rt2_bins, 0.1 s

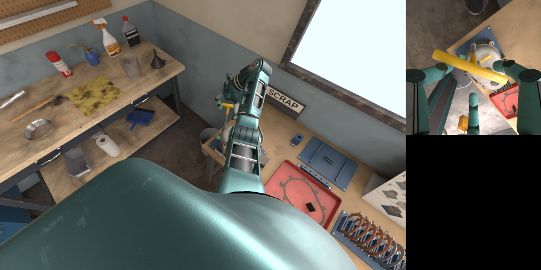R 523 325 282, -1 0 -100, 45 -89 0, 77, tips 0 -47 152, 40 23 152, -41 24 152. Base. Camera 78 50 889, 36 37 -86, 72 -69 0

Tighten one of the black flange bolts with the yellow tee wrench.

0 127 130 128 128 128 107 121 128 128 128 128 128 128 128 128 128 128 128 128
